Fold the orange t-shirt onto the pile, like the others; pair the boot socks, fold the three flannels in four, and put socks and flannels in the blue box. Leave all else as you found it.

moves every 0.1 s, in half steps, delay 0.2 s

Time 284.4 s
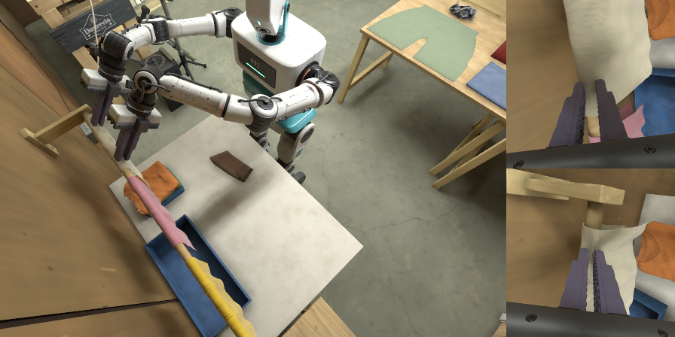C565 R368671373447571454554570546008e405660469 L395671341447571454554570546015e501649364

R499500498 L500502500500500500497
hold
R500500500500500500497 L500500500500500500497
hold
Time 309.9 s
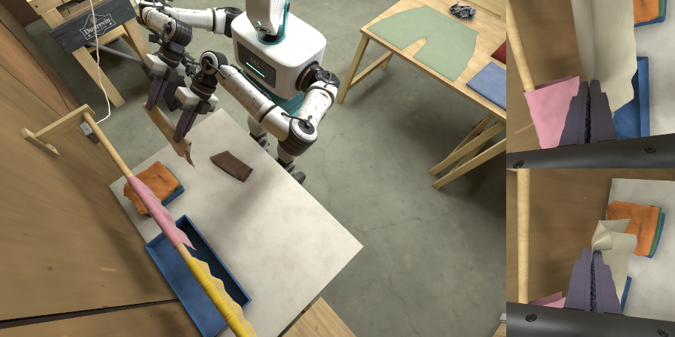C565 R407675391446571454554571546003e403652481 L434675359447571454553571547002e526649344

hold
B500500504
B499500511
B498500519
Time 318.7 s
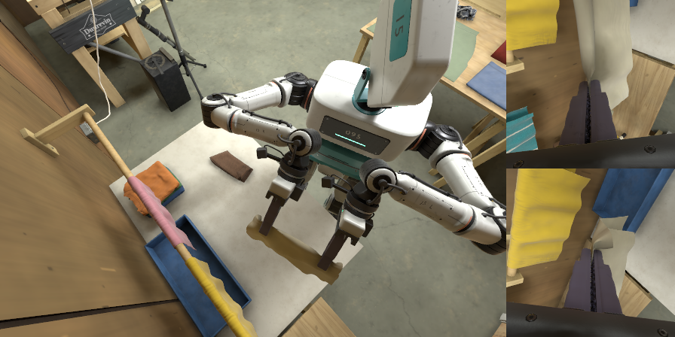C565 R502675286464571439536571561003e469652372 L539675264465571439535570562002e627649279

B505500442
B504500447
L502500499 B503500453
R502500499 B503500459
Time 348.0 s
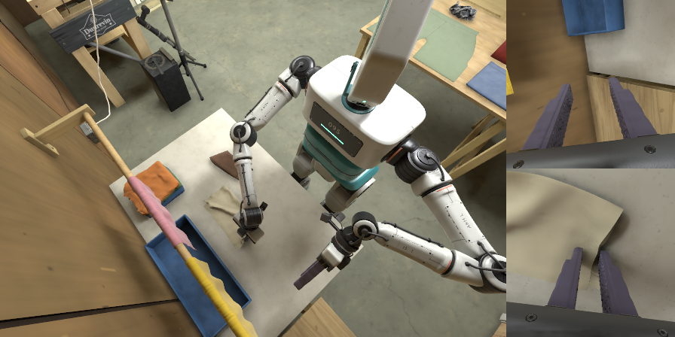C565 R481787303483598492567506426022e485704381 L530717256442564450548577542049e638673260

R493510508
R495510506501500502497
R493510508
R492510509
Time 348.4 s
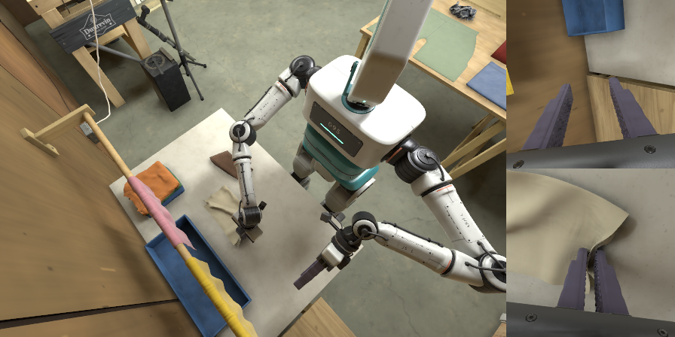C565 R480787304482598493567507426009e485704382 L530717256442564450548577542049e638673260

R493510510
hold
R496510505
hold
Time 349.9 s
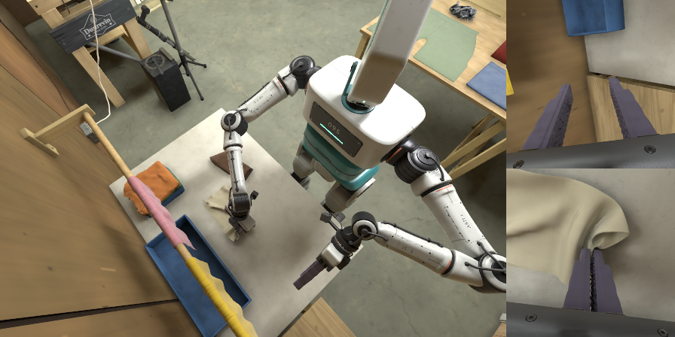C565 R475780310490598485568496427003e477703393 L530717256442564450549577542049e638673260

R481468522486496488500
R482468523486498488500 L500500500
R482470526488498487500
R481474524486496485500
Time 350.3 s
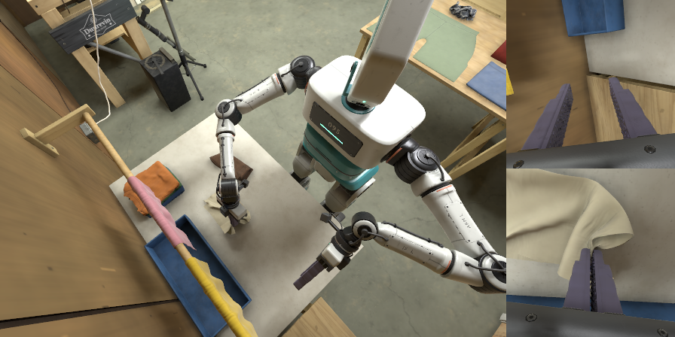C565 R471773315499597475569483430003e471702405 L530718256442564450549577542049e638673260

R479476526485496486500
R479478526485496486500
R481482524486496485500e494496549
R481488524486496485500
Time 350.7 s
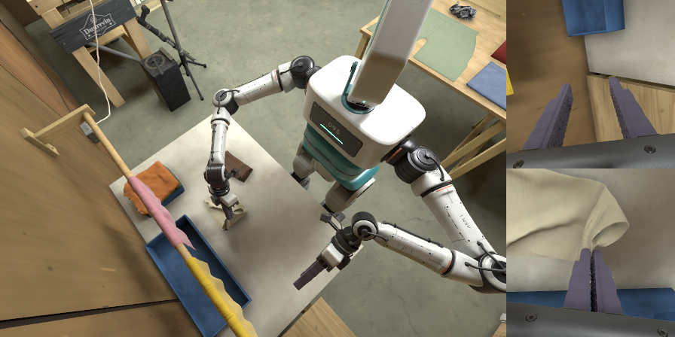C565 R467767321509593465568469434003e468701417 L530717256442564450549577542049e638673260

R479494526485498486500
R481502524486498488500
R486504515491498492500
hold
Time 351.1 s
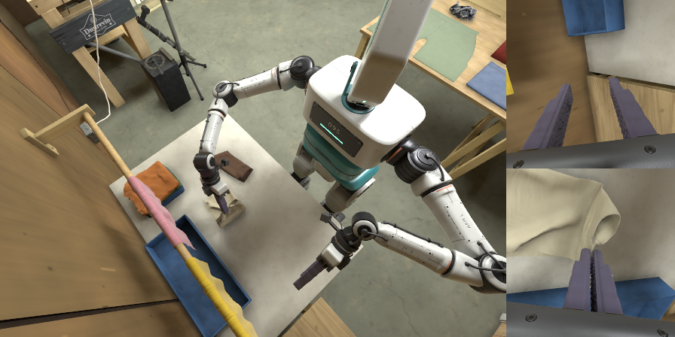C565 R462765326520587456566455440003e467702428 L530717256442564450549577542049e638673260

R502500499
hold
hold
hold
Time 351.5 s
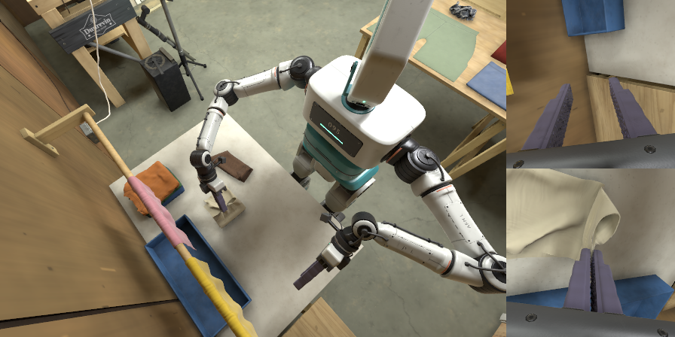C565 R461765327522586454565452442003e467703431 L530718256442564450549577542049e638673260

hold
R502502499
hold
hold
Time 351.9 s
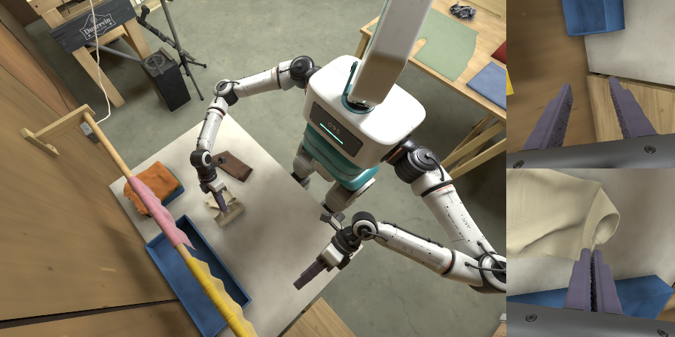C565 R461765327522586454565452442003e467703430 L530717256442564450549577542049e638673260

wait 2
R493496510494498495500
R484496519487498490500
R479506526485498486500
R479516526485496486500
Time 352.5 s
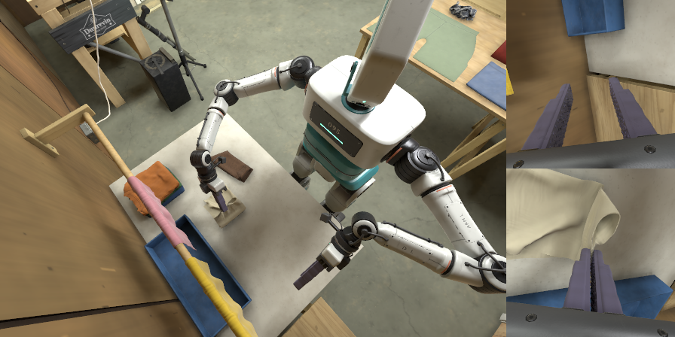C565 R462765327523585453565451442003e468703431 L530717256442564450549577542049e638673260

R481524524485496486500
R479528526485498486500
R480530527486498488500
R482530526486496488500
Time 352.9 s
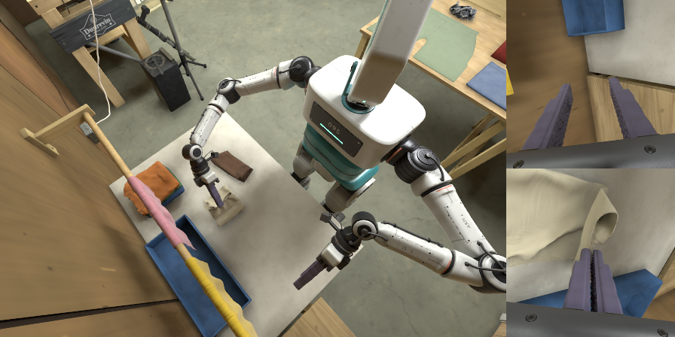C565 R457767332532577445561439450003e470707437 L530717256442564450549577542049e638673260

R482532523488496487500
R481534522488498487500
R484532519490498490500
R488526517491498492500
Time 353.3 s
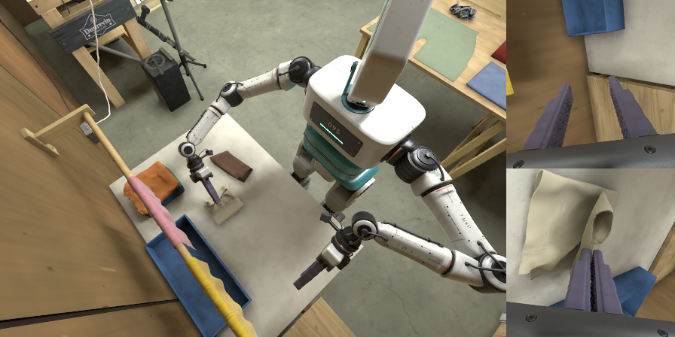C565 R452774339542566437554427460003e472713436 L530717256442564450549577542049e638673260

R491520512494498495500
R496514508496498498500
hold
R498502501500500500500
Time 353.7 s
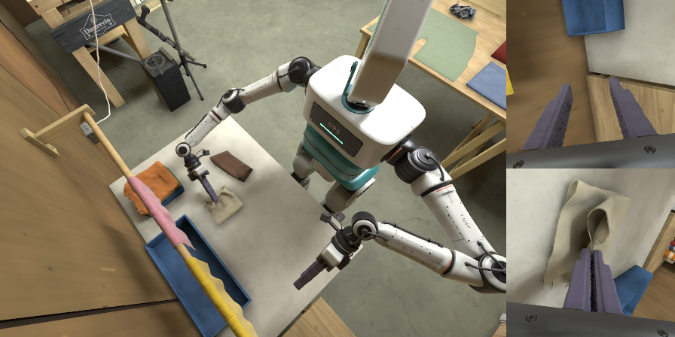C565 R449780343547558433550420466003e474716431 L530717256442564450549577542049e638673260

hold
hold
hold
hold
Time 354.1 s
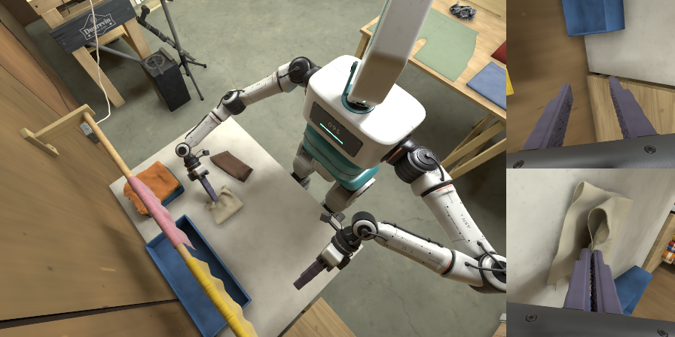C565 R449781343547557433550420467003e474717430 L530717256442564450549577542049e638673260

R498498501
R497498500
hold
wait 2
R500500500499500498513
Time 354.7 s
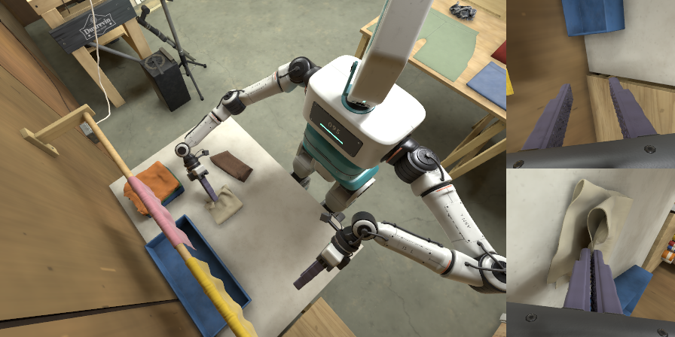C565 R449781343547557433550420467003e474716429 L530717256442564450549577542049e638673260

hold
R500498500500500500500
R500496500
R498498504
R496500505
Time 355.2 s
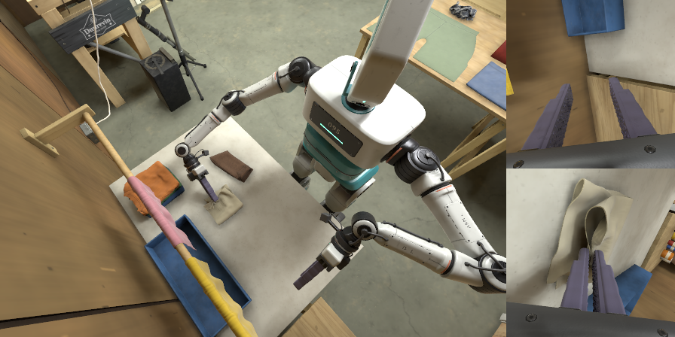C565 R449781343548557433549420467007e474716429 L530718256442564450549577542049e638673260

R493500508
R491500512
R488500514
R483500518
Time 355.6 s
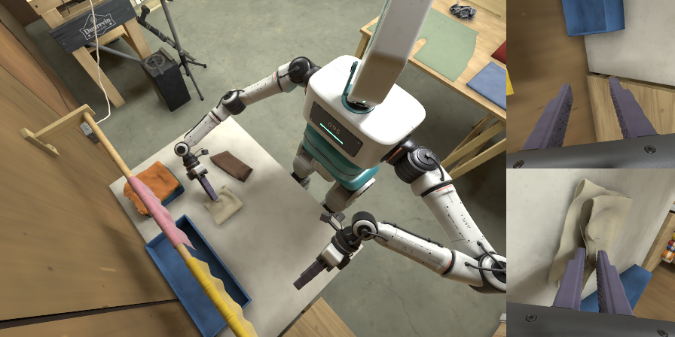C565 R448780344548557433550420467016e474716429 L530717256442564450549577542049e638673260

R484500519
R484500519
R483500520
R483500520
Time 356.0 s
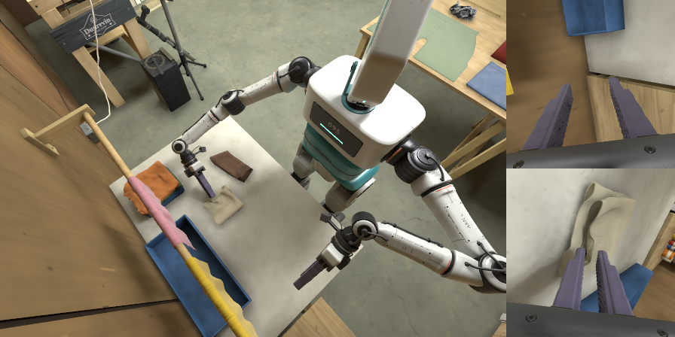C565 R445780347548557433549420467016e473715428 L530717256442564450549577542049e638673260

R483500520
R483500518
R486500515
R491500512
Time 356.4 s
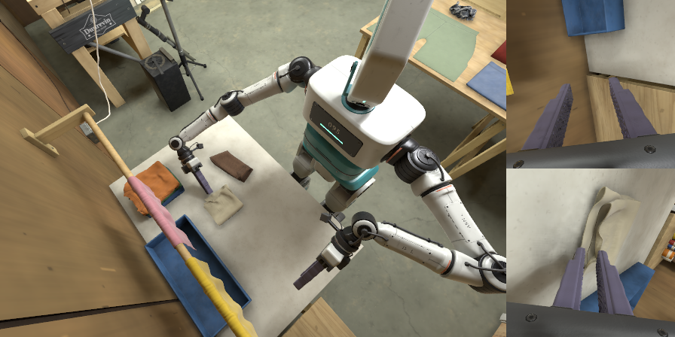C565 R442780352548557433549420467016e473714426 L530718256442564450549577542049e638673260

R495500506
hold
hold
R500500500
